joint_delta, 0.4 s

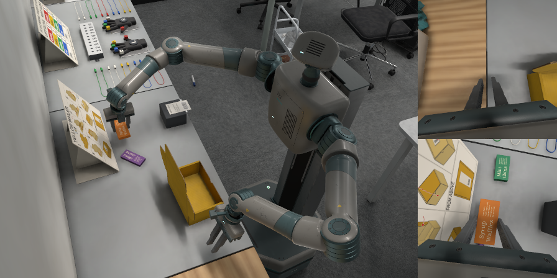R joints 90 44 -103 72 -100 85 -58, 709 -458 80, -1 -26 -97, -100 4 0, 57. L joints 109 53 -124 126 64 -64 83, 581 289 118, 37 2 -93, 6 -100 0, 24. Torso joints 717. Base. Camera 912 829 1427, -31 -58 -75, -90 43 4

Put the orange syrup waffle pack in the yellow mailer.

R535532502754476528518498 B500500500
